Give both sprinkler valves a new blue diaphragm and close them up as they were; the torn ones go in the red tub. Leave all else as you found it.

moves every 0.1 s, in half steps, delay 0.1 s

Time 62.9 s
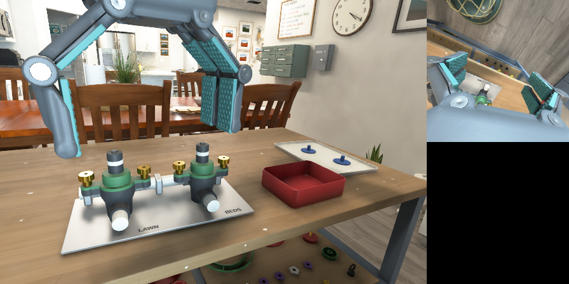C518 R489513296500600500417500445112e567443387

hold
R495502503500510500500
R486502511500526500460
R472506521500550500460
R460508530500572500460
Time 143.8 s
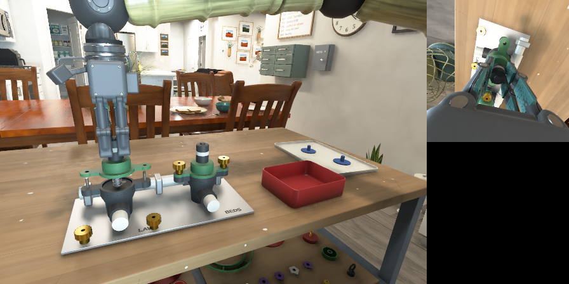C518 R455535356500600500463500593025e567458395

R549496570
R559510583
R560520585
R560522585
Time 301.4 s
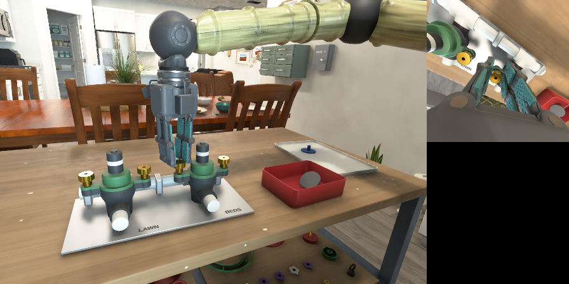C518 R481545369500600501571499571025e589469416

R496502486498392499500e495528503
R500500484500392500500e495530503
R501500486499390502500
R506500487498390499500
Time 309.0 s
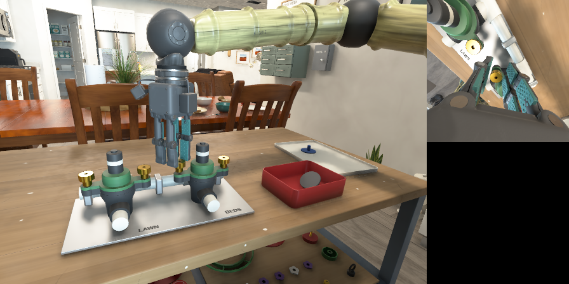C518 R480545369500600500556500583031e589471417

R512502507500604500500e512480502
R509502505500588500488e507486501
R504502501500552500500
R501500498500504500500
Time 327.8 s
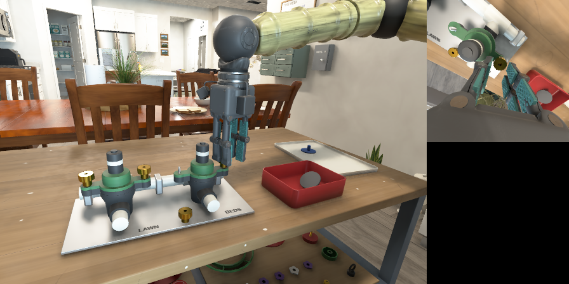C518 R510545373500600500581500558031e614463427

R494502498500556500500
R500500500500510500500
R506500502500454500500
R512500504500414500500
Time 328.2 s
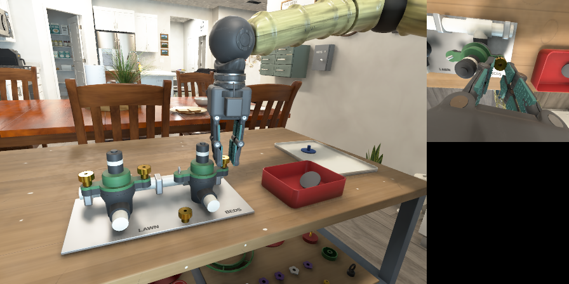C518 R508546373500600500598500520023e612461425

R512500507500398500500e514530514
R511500509500396500500
R507500511500396500500
R506500512500398500500
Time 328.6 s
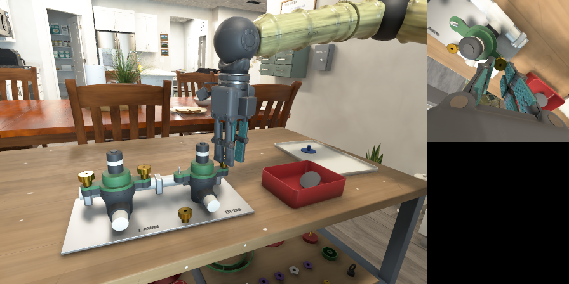C518 R511546374500600500562500578023e615466428

R503500513500400500500e511524509
R501500511500402500500e507526508
R498500512500402500500e503522505
R495500509500400500500e503520505
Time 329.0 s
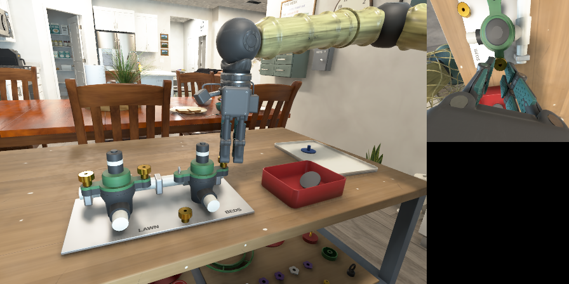C518 R512546377500600500492500600023e618470429

R492500509500400500500e497520503
R491500508500400500500e497518503
R491500505500400500500e496518502
R489500504500400500500e496516502
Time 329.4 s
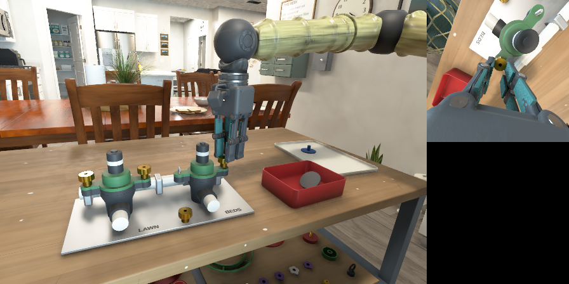C518 R510546379500600500427500568023e618474430

R489500501500398500500e490516500
R488500498500396500500e490516500
R488500496500396500500e490516500
R488500493500396500500e488514498
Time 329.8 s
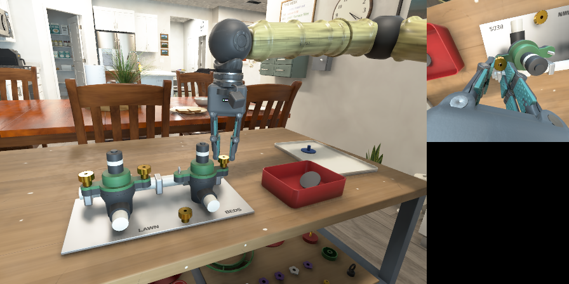C518 R508546380500600500400500499023e616478430

R491500492500414500510e493510499
R497500495500452500508e497508500
R503498497500502500500
R506496502500556500500
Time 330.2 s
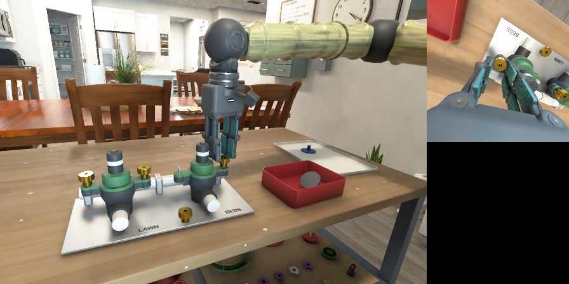C518 R506546379500600501417500444032e614480430

R510496503500590500500
R513498503500602500500e513490503
R513500500500604500500
R513500497500602500500
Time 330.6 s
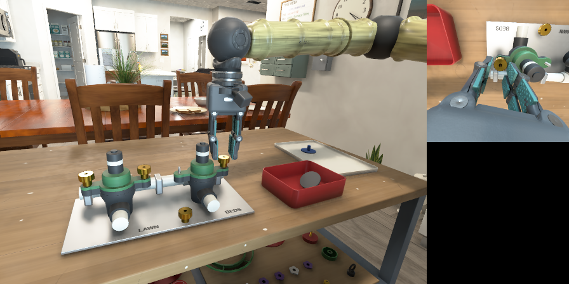C518 R508545380500600501400500496031e616478430

R511498493500600500500
R510498490500600500500e510482500
R509500492500600500500e506488499
R508500491500600500500e506486499
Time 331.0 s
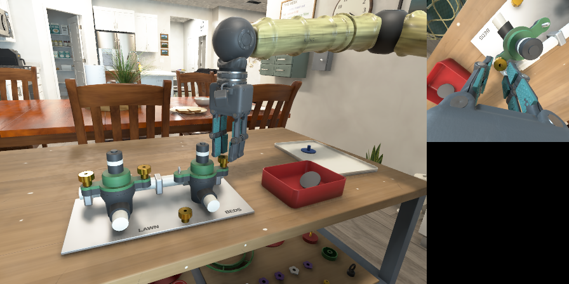C518 R510545379500600500425500566031e618474430

R504500488500600500500e498482496
R503498487500600500500e497480495
R500500487500600500500e497480495
R499500486500600500500e491482492
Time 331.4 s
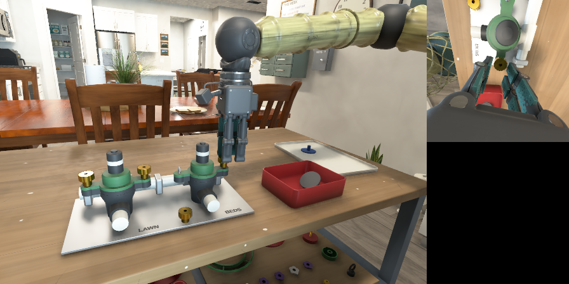C518 R511545377500600500490500599031e618470429

R496500486500600500500
R494500488500602500500
R492500491500602500500
R491500492500604500500e486478489
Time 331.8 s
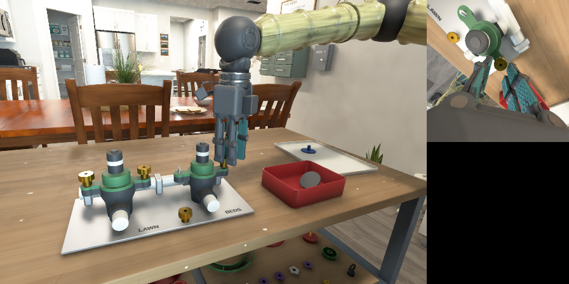C518 R511545374500600500560500580031e616465428

R488502493500602500488e485484490
R489502494500578500500
R494500498500540500500
R503500500500486500500
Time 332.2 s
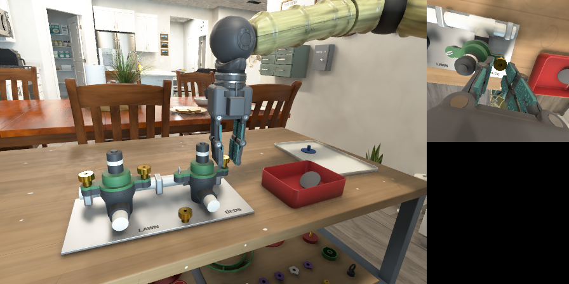C518 R508546373500600500598500522025e613461425

R509500502500434500500
R512500504500404500500
R511500509500398500500e516528513
R510500510500398500500e516528513
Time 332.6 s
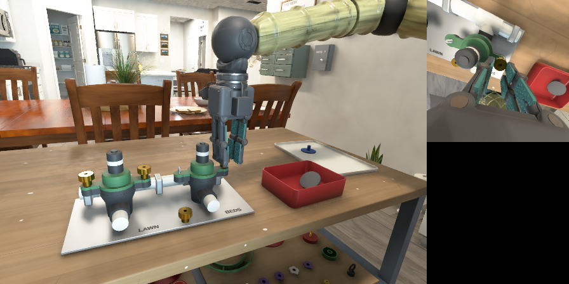C518 R510546373500600500583500556025e614463426

R507500511500398500500e514524511
R504500511500400500500e512522510
R501500511500400500500e507526508
R498500512500400500500
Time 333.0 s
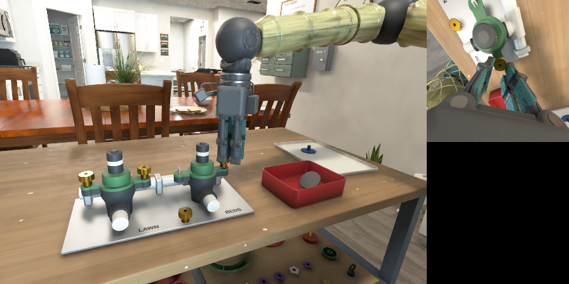C518 R511546376500600500522500598024e617468429

R497500510500400500500
R495500509500400500500
R492500509500400500500e499522504
R492500507500400500500e499524504
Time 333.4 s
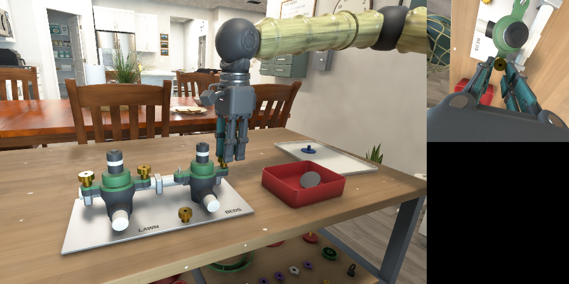C518 R511546378500600500450500587024e618472430

R491500505500402500500e497520503
R489500504500400500500e490518500
R487500500500398500500e490516500
R488500498500396500500e490518500
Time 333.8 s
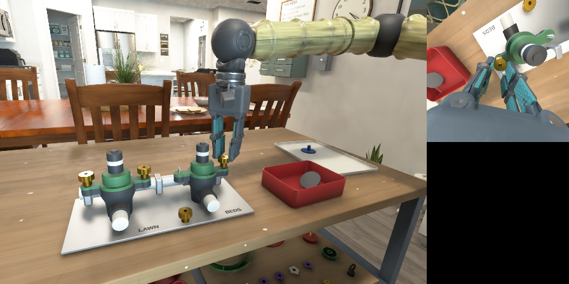C518 R509545380500600500405500530024e617476430

R488500496500394500500
R489500494500398500500
R492500494500430500500
R498500496498472499500
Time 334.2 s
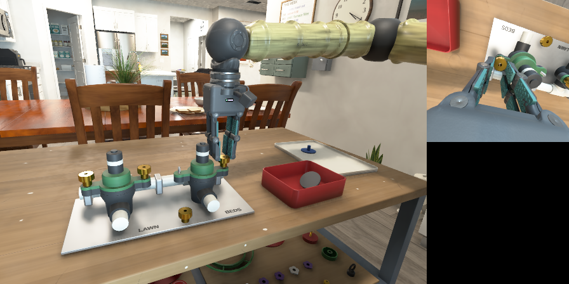C518 R506545380500600501411500455024e614479430

hold
hold
R501500498500498500510
R503500497500502500506
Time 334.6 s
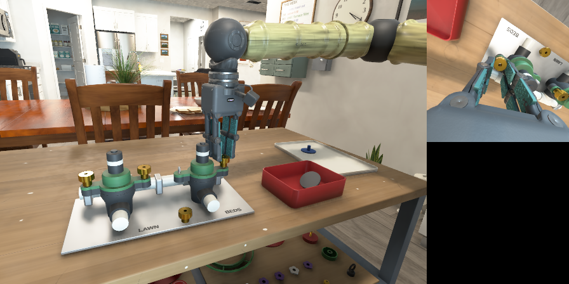C518 R505545380500600500417500444024e614480430

R507498501500540500500
R510496503500582500500e513490503
R513496503500600500500e513492503
R513500500500602500500e513490503
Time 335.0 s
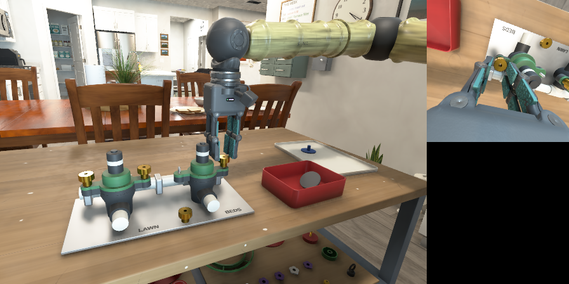C518 R507545380500600500404500470031e615478430

R513500497500604500500e510482500
R512498494500602500500e510482500
R511498493500600500500e504484498
R509500492500598500500e504484498
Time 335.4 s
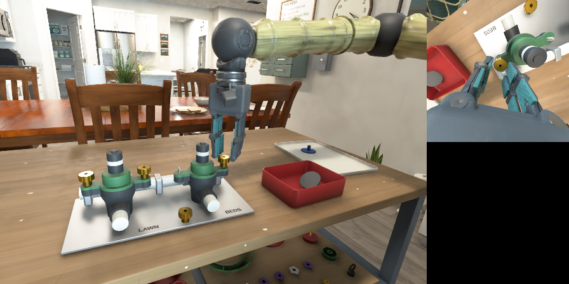C518 R510545379500600500411500545031e617475430

R508500491498600499500e504482498
R506500489498600499500e498484496
R503498487500600500500e497480495
R501500486500600500500e497480495
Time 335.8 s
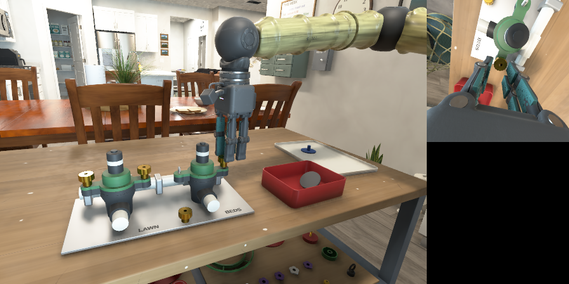C518 R511545378500600500464500593031e618472430

R500500487500598500500e491482492
R497500487500598500500e489478491
R494498488500602500500e488476490
R492498488500604500500e488476490
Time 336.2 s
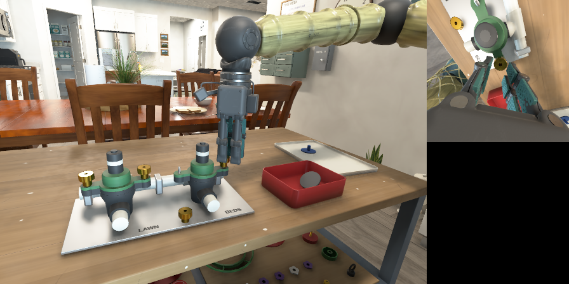C518 R511545375500600500537500593031e617467428

R491500492500604500500e486478489
R489502494500604500500e486478489
R489504494500592500488
R493502497500554500500
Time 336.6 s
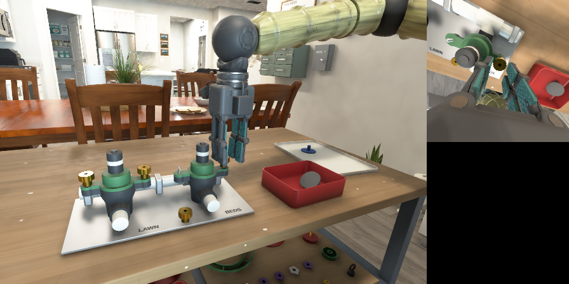C518 R509545373500600500591500540031e614462426

R498500499500508500500
R506498502500454500500
R512498504500414500500
R512498507500398500500e516528513
